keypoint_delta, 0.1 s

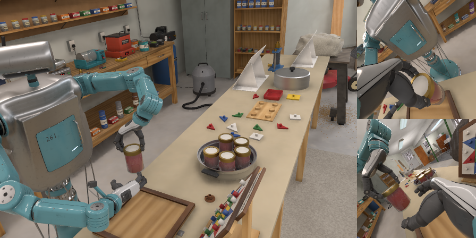R -245 647 851, -27 25 93, 96 0 28, 79, tips 15 0 124, 24 94 125, 7 94 125. L -234 586 967, 0 100 -1, 99 0 -13, 66, tips 16 -5 124, 24 -86 125, 7 -86 125. Base. Camera 818, -4 44 90, 100 8 0

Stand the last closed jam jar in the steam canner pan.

R465475478520567486533568469i500500500m500500500 L534491523486500521517500481t503463495i499517499m499517497 B500500500
